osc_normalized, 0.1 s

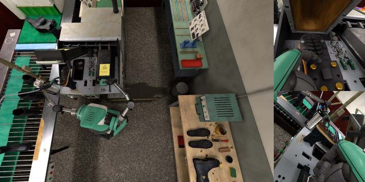R 446 69 1195, 7 26 -96, -27 94 23, 0, tips 21 44 80, 18 48 125, 7 44 74, -10 40 66, -22 38 60. L 364 698 1045, 33 -63 -70, -91 -42 -5, 83, tips 16 3 125, 24 -95 126, 6 -95 125, -10 -43 56, -22 -42 51. Base. Camera 146 -431 2448, 26 6 -96, 28 -96 1

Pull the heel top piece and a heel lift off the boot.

[0.000, 0.000, 0.000, 0.000, 0.000, 0.000, 1.00, 0.000, 0.000, 0.000, 0.000, 0.000, 0.000, 0.000, 0.000, 0.000, 0.000, 0.000, 0.000, 0.000, 0.000, 0.000, 0.001, -0.005, 0.001, -0.004, 0.008, -0.002, -0.42, 0.000, 0.000, 0.000, 0.000, 0.000, 0.000, 0.000, 0.000, 0.000, 0.000, 0.000, 0.000, 0.000, 0.000, 0.000, 0.000, 0.000, 0.000]
